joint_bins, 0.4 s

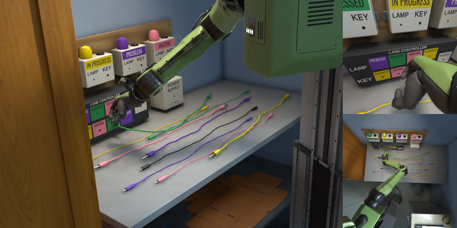R joints -34 64 97 -47 147, 372 -574 923, 57 2 -82, 2 -100 -1, 16, tips 17 25 107, 17 69 108, 6 43 74, -10 41 65. Torso joints 831. Base. Camera 535 769 1455, -25 -90 -36, -95 29 -6

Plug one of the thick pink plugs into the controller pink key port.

126 130 128 129 131 44 128 128 128 128 128 128 128 128 128 128 128 128 128 128 128 146
